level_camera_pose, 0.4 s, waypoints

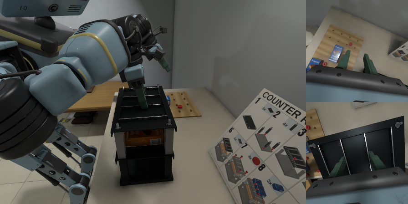R -37 247 469, 21 98 2, 10 0 -100, 69. L 55 221 728, 54 82 15, 27 0 -96, 41. Base. Camera 1307, -1 48 88, 100 2 0
R491562367521598502510500400069 L514555432554582515527500404041 B500500500

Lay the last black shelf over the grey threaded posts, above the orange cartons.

R491562367521598502509500400081 L514555432554583515527500404041 B499500500
